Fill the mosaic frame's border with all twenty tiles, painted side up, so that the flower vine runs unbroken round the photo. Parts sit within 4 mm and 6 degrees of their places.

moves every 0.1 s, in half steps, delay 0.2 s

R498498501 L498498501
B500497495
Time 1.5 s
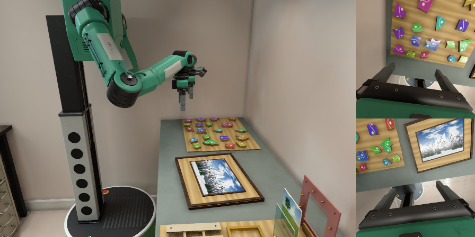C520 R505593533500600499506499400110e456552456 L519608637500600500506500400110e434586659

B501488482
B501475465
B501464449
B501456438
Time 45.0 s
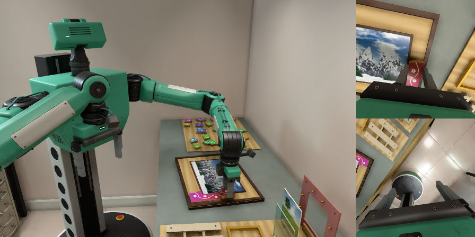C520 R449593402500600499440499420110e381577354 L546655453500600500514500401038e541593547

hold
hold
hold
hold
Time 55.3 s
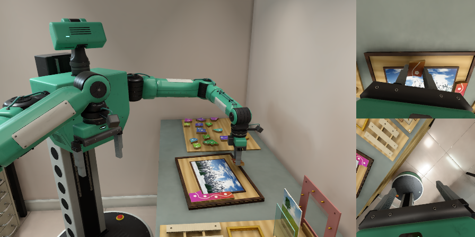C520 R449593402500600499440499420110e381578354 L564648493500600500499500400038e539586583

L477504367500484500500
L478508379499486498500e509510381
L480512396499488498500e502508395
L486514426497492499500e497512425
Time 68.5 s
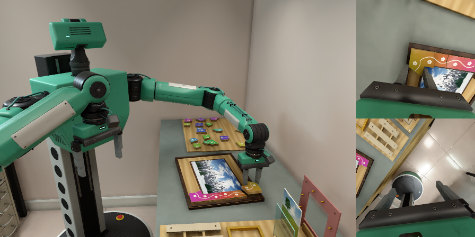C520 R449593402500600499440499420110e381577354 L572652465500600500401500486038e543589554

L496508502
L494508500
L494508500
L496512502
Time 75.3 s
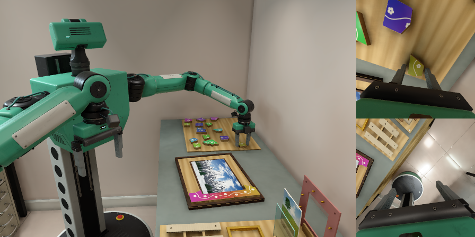C520 R449593402500600499440499420110e381578354 L587659563500600500597500524051e517581622

hold
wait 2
L497482499
L497466497500502500500
L497458493500508500500
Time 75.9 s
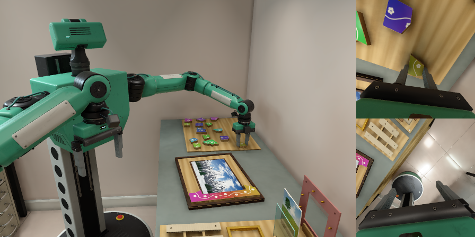C520 R449593402500600499440499420110e381578354 L587659563500600500597500524038e517581622

L496460484500516500500
L491466469500532500500
L489474453500548500500e516498482
L487482438500562500500e525498472
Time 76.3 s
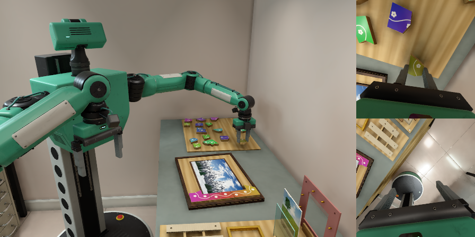C520 R449593402500600499440499420110e381578354 L586651561500600499599500516038e517580622

L486486430500572500500
L483492429500574500500
L483496429500574500500
L485498428500574500500
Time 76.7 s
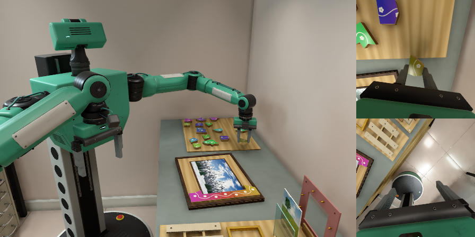C520 R449593402500600499440499420110e381578354 L584648548500600500595500470038e522580616

L485498428500574500500
L486498430500574500500
L484498431500574500500
L483496429500574500500
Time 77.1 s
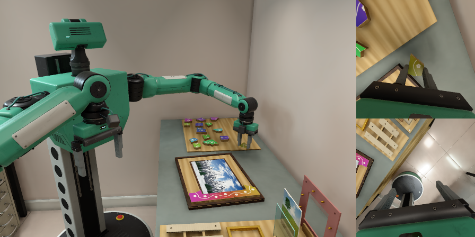C520 R449593402500600499440499420110e381577354 L581648533500600500567500426038e528583608

L485496428498574501500e529502449
L485498428498576501500
L486498430499576498500
L485498428499574498500
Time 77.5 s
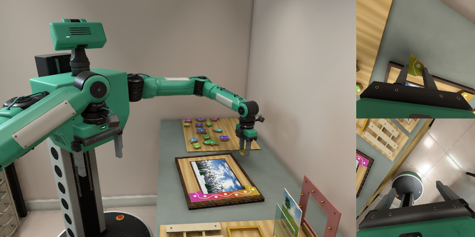C520 R449593402500600499440499420110e381578354 L578648519499600500519500402038e533584598

L485496428500574500500
L485496428500574500500
L484498431500574500500
L484498431500574500500e518500440
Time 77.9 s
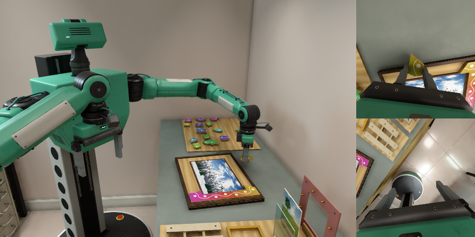C520 R449593402500600499440499420110e381578354 L575648504500600500466500406038e537586587

L484500431500574500500e518496438
L486500430499574498500
L486504430500574500500
L486508436498568501500
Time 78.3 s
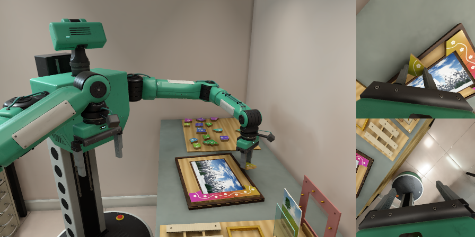C520 R449593402500600499440499420110e381578354 L573648489500600500423500436038e541586575

L488512446498558501500
L491516463499542498500
L493518477499526498500
L496512491500512500500
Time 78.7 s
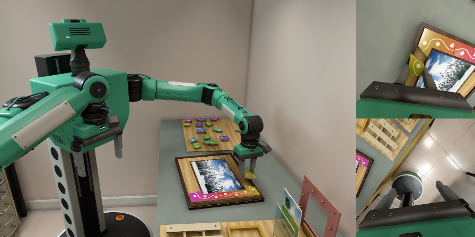C520 R449593402500600499440499420110e381578354 L570650477500600500403500477038e542588565

hold
hold
hold
hold
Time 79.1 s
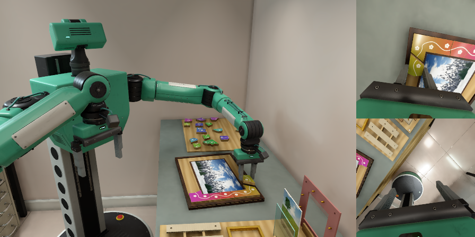C520 R449593402500600499440499420110e381578354 L570653475500600500401500485038e542589564

hold
L499498503
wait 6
L499504503500502500500
L499512503
L501516502
L499516498
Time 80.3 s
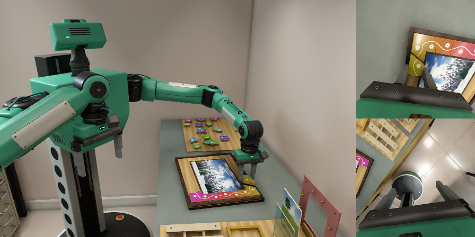C520 R449593402500600499440499420110e381578354 L570654475500600500401500486038e542589564

L499516498
L497514499
L497508499
hold
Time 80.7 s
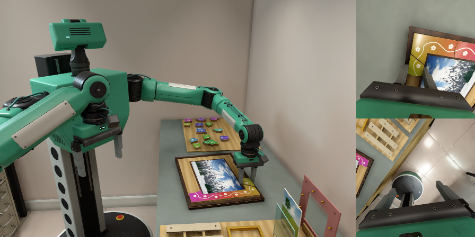C520 R449593402500600499440499420110e381578354 L570657474500600500401500486038e542591563

hold
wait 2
L498500501500500500513
hold
hold
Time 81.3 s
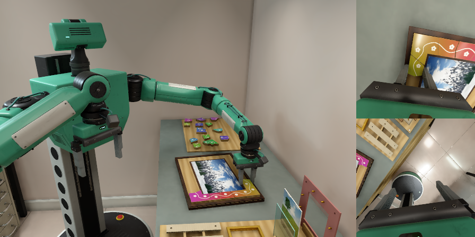C520 R449593402500600499440499420110e381578354 L570658474500600500401500486051e542591563

hold
L498488501
L500476500
L497464508e502480506
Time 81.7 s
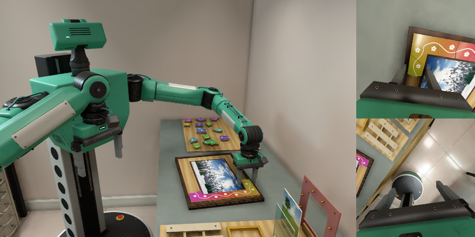C520 R449593402500600499440499420110e381578354 L570658474500600500401500486051e542591563

L493458520
L485460543500502500500
L475466569
L466476595500504500500
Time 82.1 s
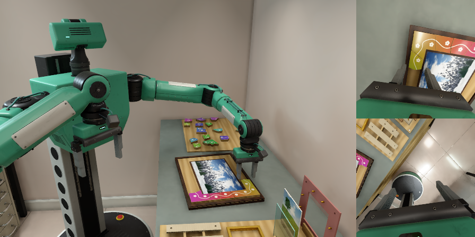C520 R449593402500600499440499420110e381577354 L569650478500600500401500486051e542587568

L460484612
L458492622501504502500
L455496625501504502500e455480616
L455498625
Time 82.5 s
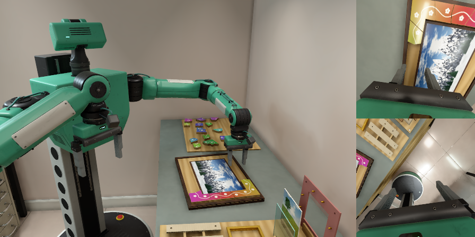C520 R449593402500600499440499420110e381578354 L561647500500600500401500489051e536585590

L457498624500502500500
L457498624500504500500
L455498625501504502500
L455498625501504502500
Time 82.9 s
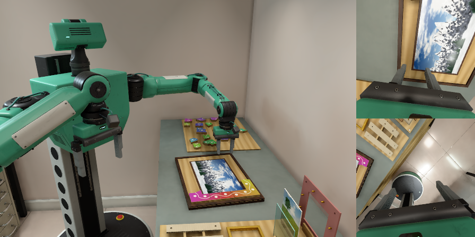C520 R449593402500600499440499420110e381578354 L553647526501600500400501491051e523580614

L456498623
L456498623500504500500
L456498623
L457498624500504500500
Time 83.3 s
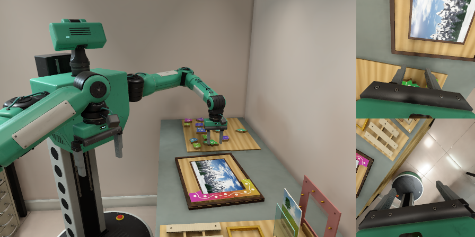C520 R449593402500600499440499420110e381578354 L544647552500600500400500494051e503574634

L457498624e384466559
L454498623501504502500e384468549
L456498623e383468540
L454498623502504499500e384466529
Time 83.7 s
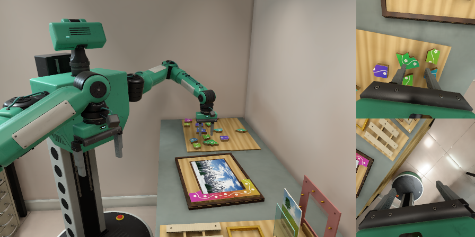C520 R449593402500600499440499420110e381578354 L536647577500600499400500496051e479566648

L456496623502504499500e386468522
L456498623e394472512
L456498623500502500500e398476506
L456502623500504500500e403478501
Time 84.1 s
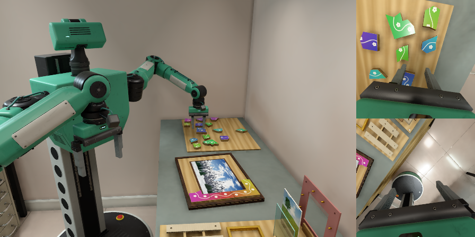C520 R449593402500600499440499420110e381578354 L527647603500600500400500499051e454559653

L456504623500504500500e417484498
L458510617502504499500e429490495
L462514605e446496495
L469522582e462502497
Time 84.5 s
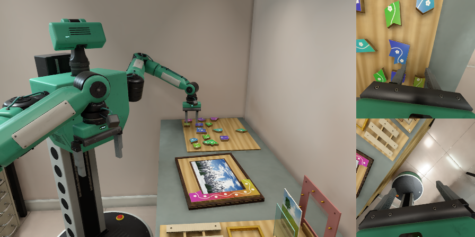C520 R449593402500600499440499420110e381577354 L518648628500600499400500502051e436556652

L479526554500502500500e487508499
L488524529e498508501
L494510511e498506501
L497500503e500502500
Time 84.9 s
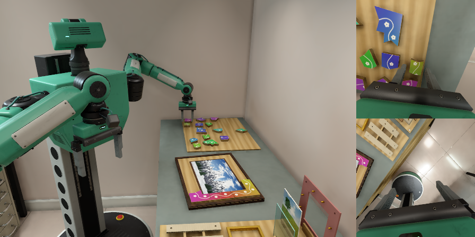C520 R449593402500600499440499420110e381578354 L514653641500600499400500503051e431557652

hold
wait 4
L497498499
hold
L497498499
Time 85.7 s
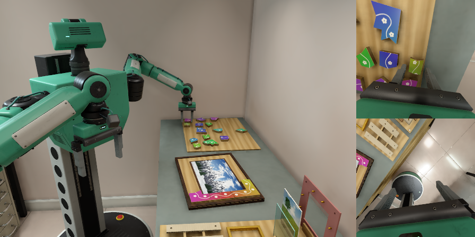C520 R449593402500600499440499420110e381578354 L514654641500600500400500503051e431557652

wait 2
L497510499
L497522499500498500500
L497528499
L498522501
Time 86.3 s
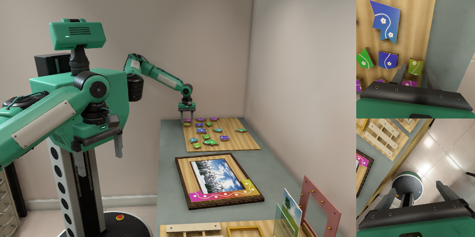C520 R449593402500600499440499420110e381578354 L514656641500600500400500502051e432558652

L497512499
hold
hold
L498498501502500499477
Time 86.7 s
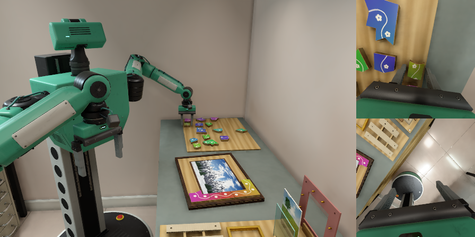C520 R449593402500600499440499420110e381578354 L514659641500600499400500502051e433559653

hold
L498498501500500500500
hold
hold
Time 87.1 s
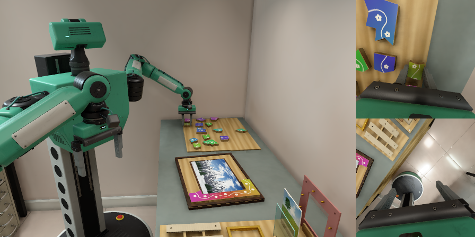C520 R449593402500600499440499420110e381578354 L514659641500600500400500502038e433559652

L497498499
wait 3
L498482501
L499468498
L504458488
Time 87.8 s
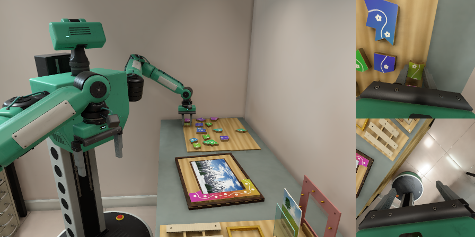C520 R449593402500600499440499420110e381578354 L514658641500600500400500502038e433558652

L507460471e497494499
L517466443500498500500e518498501
L528472417e538500503
L538482393500496500500e565506505
